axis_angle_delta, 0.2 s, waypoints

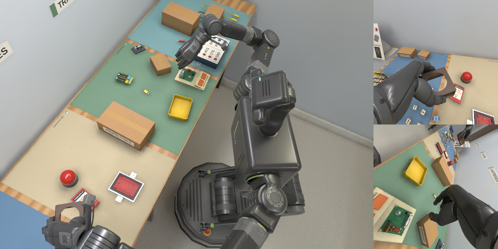R 301 -425 127, 35 -19 -92, 47 88 0, 12, tips 15 28 124, 15 66 125, 6 44 74, -10 40 66, -22 39 60. L 639 271 201, 9 -49 -87, -98 -18 0, 72, tips 15 -5 124, 21 -92 126, 4 -92 125, -12 -92 122, -27 -90 109. Base. Camera 401 429 1041, -11 -50 -86, -99 1 12

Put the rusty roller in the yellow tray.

right position: -2.8 -3.5 -2.1; rotation: -0.63 0.27 0.73 6.9; gripper: 1.2; thumb: 0.0 0.0 0.0; index: 0.0 0.0 0.0; middle: 0.0 0.0 0.0; ring: 0.0 0.0 0.0; little: 0.0 0.0 0.0
left position: 0.0 0.0 0.0; gripper: 5.7; thumb: 0.3 -5.8 -1.9; index: -0.1 3.5 -0.4; middle: 0.0 2.0 -0.2; ring: 0.1 0.9 0.0; little: 0.0 -0.2 -0.1
base: 0.0 0.0 0.0
